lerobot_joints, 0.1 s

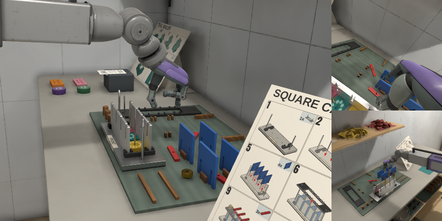R joints 1 86 138 10 -49 3, 780 40 955, 0 21 -98, 100 -7 -1, 29, tips 15 14 122, 15 78 123, 6 36 86, -8 32 79, -19 32 71. Torso joints 690. Base. Camera 373 -748 1229, 43 84 -32, 90 -44 4
{"j1.pos": 0.9, "j2.pos": 86.3, "j3.pos": 137.6, "j4.pos": 10.4, "j5.pos": -49.5, "j6.pos": 3.0, "grip.pos": 31, "thumb_x.pos": 15.0, "thumb_y.pos": 13.7, "thumb_z.pos": 122.3, "index_x.pos": 15.1, "index_y.pos": 78.1, "index_z.pos": 123.2, "middle_x.pos": 6.1, "middle_y.pos": 36.4, "middle_z.pos": 86.4, "ring_x.pos": -8.4, "ring_y.pos": 31.7, "ring_z.pos": 78.6, "little_x.pos": -18.5, "little_y.pos": 32.2, "little_z.pos": 71.1, "t1.pos": 690.4, "forward.pos": 0.0, "left.pos": 0.0, "turn_left.pos": 0.0}

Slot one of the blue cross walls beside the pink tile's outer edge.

{"j1.pos": 4.5, "j2.pos": 84.5, "j3.pos": 166.1, "j4.pos": 16.1, "j5.pos": -47.3, "j6.pos": -0.9, "grip.pos": 22, "thumb_x.pos": 15.0, "thumb_y.pos": 18.7, "thumb_z.pos": 122.3, "index_x.pos": 15.2, "index_y.pos": 70.3, "index_z.pos": 123.0, "middle_x.pos": 6.1, "middle_y.pos": 36.5, "middle_z.pos": 86.3, "ring_x.pos": -8.4, "ring_y.pos": 31.6, "ring_z.pos": 78.3, "little_x.pos": -18.0, "little_y.pos": 32.3, "little_z.pos": 71.0, "t1.pos": 690.4, "forward.pos": -0.1, "left.pos": 0.0, "turn_left.pos": 0.0}
